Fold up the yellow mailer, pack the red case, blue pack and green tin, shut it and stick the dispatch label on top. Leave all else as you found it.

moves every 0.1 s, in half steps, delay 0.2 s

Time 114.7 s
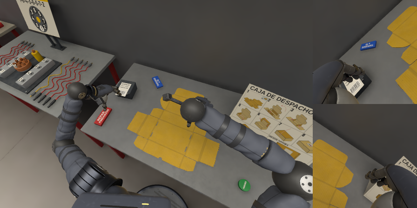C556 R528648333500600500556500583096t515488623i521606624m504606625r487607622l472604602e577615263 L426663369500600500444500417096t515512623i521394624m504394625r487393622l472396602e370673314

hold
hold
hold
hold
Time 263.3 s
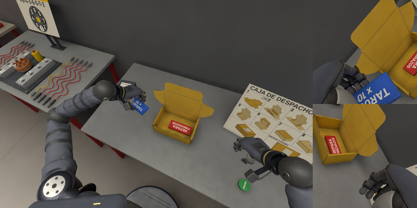C556 R569662292500600500477500597027t515525624i521568626m504567625r487568621l472570609e589652201 L466656354499600500431499428045t516484624i521424626m504424625r488424621l472428609e375644337

L598572488502484500500
L598570486500486500500e591528511
L596570485500486500500
L596570487502484498500
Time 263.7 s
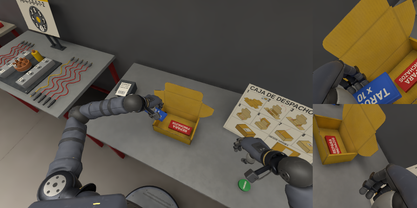C556 R569662292500600500477500597027t515525624i521568626m504567625r487568621l472570609e589652201 L487672352499600500440500420045t516484624i521424626m504424625r488424621l472428609e394651341

L594572487500484498500
L592572489500486498500
L577578496500488500500
L560584502502490500500e552530479
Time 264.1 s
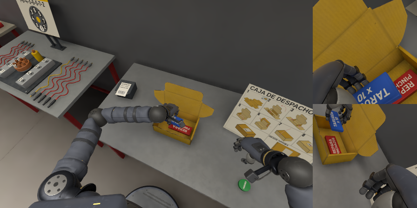C556 R569662292500600500477500597027t515525624i521568626m504567625r487568621l472570609e589653201 L505685349500600500448500415045t516484624i521424626m504424625r488424621l472428609e415658341

L537586508
L517584510500498498500
L505576509
L500562504t500487499i499507499m500504500
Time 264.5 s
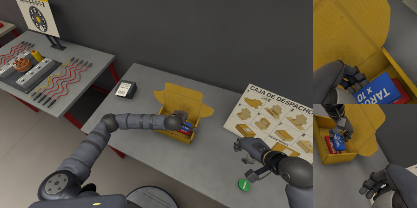C556 R569662292500600500477500597027t515525624i521568626m504567625r487568621l472570609e589652201 L519705349499600500454500411045t516484624i521424626m504424625r488424621l472428609e427665336

L500536502t500495500i500503500m500502500r500501500
L500512500t500501500i500499500m500499500r500499500
Lt500501500i500498500m500498500r500498500l500498500
Lt500502500i500497500m500496500r500496500l500496500
